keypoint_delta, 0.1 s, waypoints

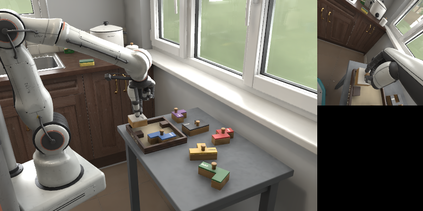R -105 511 1111, 0 100 4, -4 -4 100, 6, tips 22 50 176, 33 80 178, 9 75 177, -14 60 80, -31 59 73. Camera 616, -1 40 92, 100 3 0

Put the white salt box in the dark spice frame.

R500505500499501509500501498t500513496i498493498m499494497r500500500l501500500
